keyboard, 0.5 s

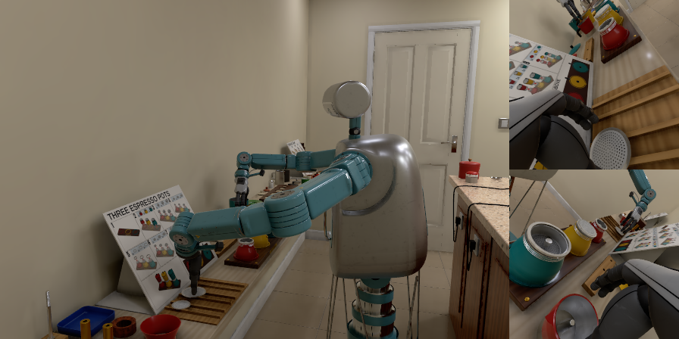R -52 447 1736, 0 100 0, -18 0 -98, 87, tips 15 -5 125, 24 98 126, 6 97 126. L -171 505 1120, 0 100 2, 13 2 -99, 76, tips 15 -2 125, 24 -92 126, 6 -92 125. Base. Camera 551, 0 16 99, 100 0 0

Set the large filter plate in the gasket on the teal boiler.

L> a1 f14 w2
